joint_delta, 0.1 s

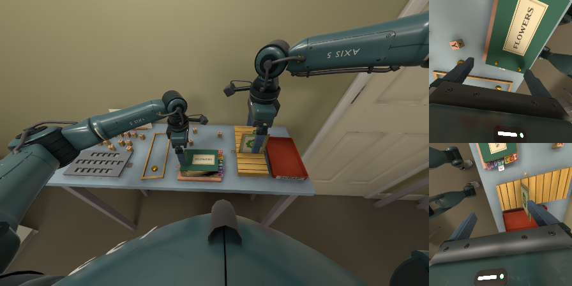R joints 119 27 -116 101 -65 75 -26, 443 -98 1070, -1 1 -100, 100 1 -1, 110. L joints 71 34 -76 94 -106 95 154, 479 142 941, 0 1 -100, -100 -9 0, 109. Torso joints 441. Base. Head 3 46. Camera 110 4 1370, 70 3 -72, 5 -100 0

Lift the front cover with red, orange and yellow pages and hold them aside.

L494502496540498503507501 E499500
